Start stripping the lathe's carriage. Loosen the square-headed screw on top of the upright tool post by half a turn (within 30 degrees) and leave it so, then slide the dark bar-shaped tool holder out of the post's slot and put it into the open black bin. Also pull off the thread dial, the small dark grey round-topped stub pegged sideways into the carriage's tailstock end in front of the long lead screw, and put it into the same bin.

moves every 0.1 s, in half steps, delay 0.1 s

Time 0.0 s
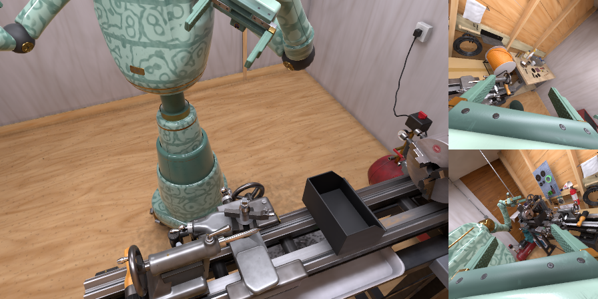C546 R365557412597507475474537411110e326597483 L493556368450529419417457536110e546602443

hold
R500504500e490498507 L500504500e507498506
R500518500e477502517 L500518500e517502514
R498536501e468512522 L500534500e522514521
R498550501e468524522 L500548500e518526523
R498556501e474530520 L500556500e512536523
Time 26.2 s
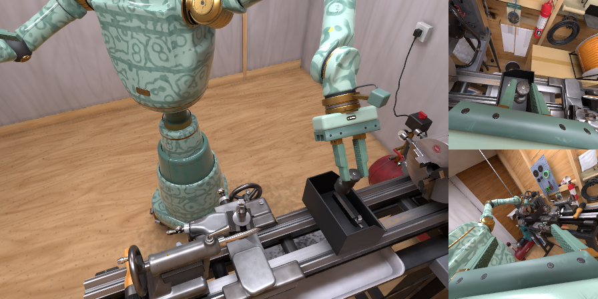C546 R366577412597507475474537411110e314608490 L557613339517573434403500475028e555541441

L498496501
hold
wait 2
L500532496
L501566491e513548479
L501586493
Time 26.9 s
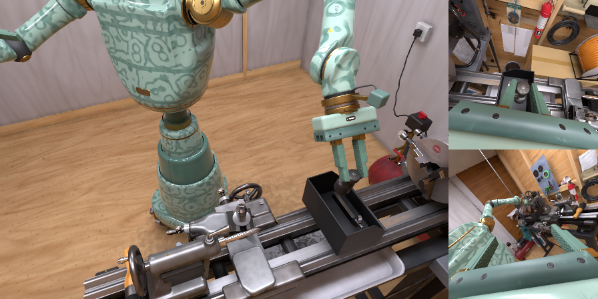C546 R366577412597507475474537411110e314608490 L557615339517573434403500475028e556543440

L501586497
L499572503
L497554503
L499534503
L499524503
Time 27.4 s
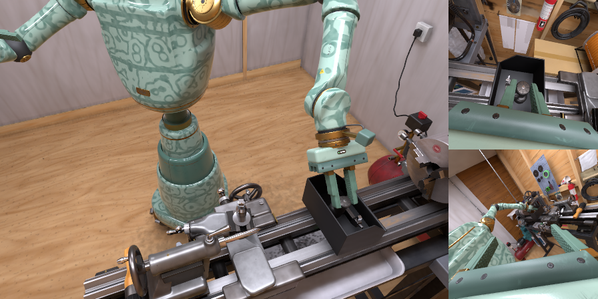C546 R366577412597507475474537411110e314608490 L558635338517573434403500475028e558556434

L499512503
L499504503500500500510
hold
L500502500
hold
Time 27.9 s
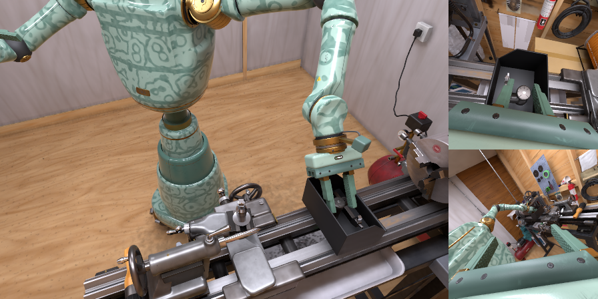C546 R366577412597507475474537411110e314608490 L557639338517573433403500475038e558558433

hold
hold
L499470509
L498442516
L494420527e498442540
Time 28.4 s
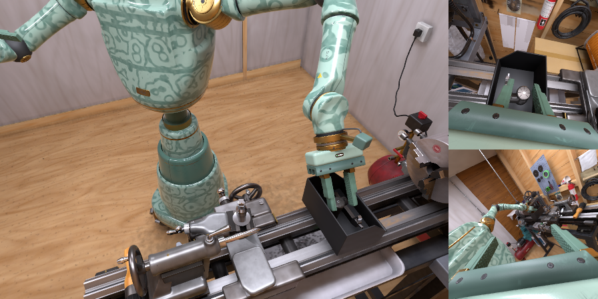C546 R366577412597507475474537411110e314608490 L557635339517573434403500475038e558556434

L491416534e495440545
L490414537
L492420536
L492434532
L493448525
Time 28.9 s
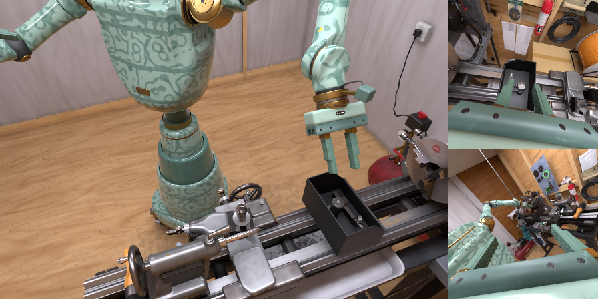C546 R366577412597507475474537411110e314608490 L555614347517573434403500475038e556540445

L496472515
hold
L500500500
hold
hold
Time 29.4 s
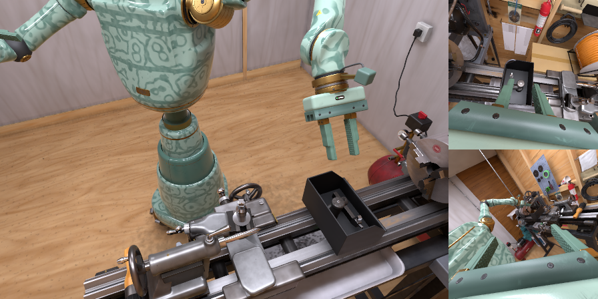C546 R366577412597507475474537411110e314608490 L554609350517573434403500475038e553533449

hold
hold
hold
hold
hold
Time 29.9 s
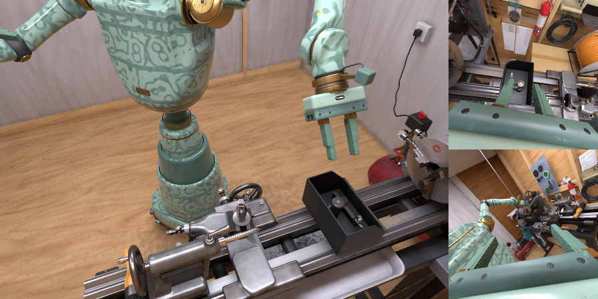C546 R366577412597507475474537411110e314608490 L554609350517573434403500475038e553533449

L501498502
hold
hold
hold
hold
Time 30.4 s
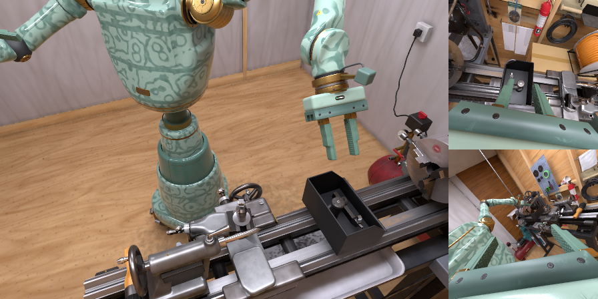C546 R366577412597507475474537411110e314608490 L554609350517573434403500475038e553533449

done
